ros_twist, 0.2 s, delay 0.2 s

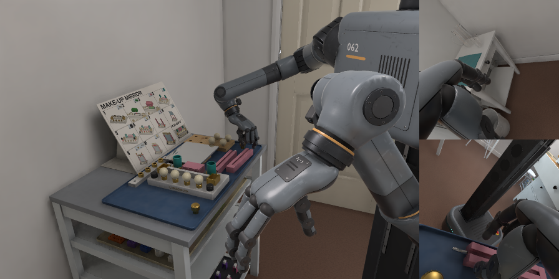R 172 -559 833, -3 3 -100, -47 88 4, 20, tips 17 21 123, 26 72 125, 6 44 75, -13 40 67. L 453 203 1042, 0 0 -100, -100 0 0, 96, tips 17 13 122, 29 -106 123, 6 -107 125, -18 -107 121. Camera 627 522 1346, -24 -89 -38, -96 28 -4

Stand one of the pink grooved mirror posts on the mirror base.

right_twist: {linear: {x: 0.005, y: 0.002, z: -0.067}, angular: {x: 0.00, y: 0.00, z: 0.00}}
right_gripper: {position: 0.015}
right_thumb: {thumb_x: -0.001, thumb_y: 0.020, thumb_z: -0.002}
right_index: {index_x: -0.001, index_y: -0.018, index_z: -0.001}
right_middle: {middle_x: 0.000, middle_y: 0.000, middle_z: 0.000}
right_ring: {ring_x: 0.000, ring_y: 0.000, ring_z: 0.000}
left_twist: {linear: {x: 0.000, y: 0.000, z: 0.000}, angular: {x: 0.00, y: 0.00, z: 0.00}}
left_gripper: {position: 0.096}
left_thumb: {thumb_x: 0.000, thumb_y: 0.000, thumb_z: 0.000}
left_index: {index_x: 0.000, index_y: 0.000, index_z: 0.000}
left_middle: {middle_x: 0.000, middle_y: 0.000, middle_z: 0.000}
left_ring: {ring_x: 0.000, ring_y: 0.000, ring_z: 0.000}
